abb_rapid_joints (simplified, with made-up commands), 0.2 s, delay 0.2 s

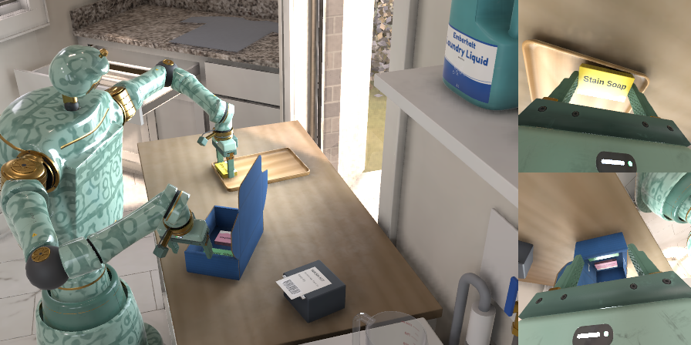R joints 85 52 -67 106 130 -101 -6, 495 -185 131, 0 41 -91, -100 0 0, 80. L joints 121 89 -126 122 109 -91 102, 372 418 22, 1 -1 -100, -65 76 -1, 85. Torso joints 259. Base. Camera 1029 -1331 1057, -26 83 -49, 96 28 -3
T_ROB_R: MoveAbsJ [85.3,52.2,-66.6,106.3,129.9,-101.3,-6.5], v10, fine, tool0;
T_ROB_R: g_MoveTo 80.2;
T_ROB_L: MoveAbsJ [121.0,88.7,-125.6,122.3,108.8,-90.8,101.9], v10, fine, tool0;
T_ROB_L: g_MoveTo 84.7;
Set_torso [258.6];
Set_base [0.0,0.0,0.0];

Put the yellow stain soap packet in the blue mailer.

T_ROB_L: MoveAbsJ [122.7,78.5,-119.6,123.5,117.8,-95.9,108.6], v300, fine, tool0;
T_ROB_L: g_MoveTo 82.9;
Set_base [-0.1,-0.1,0.0];
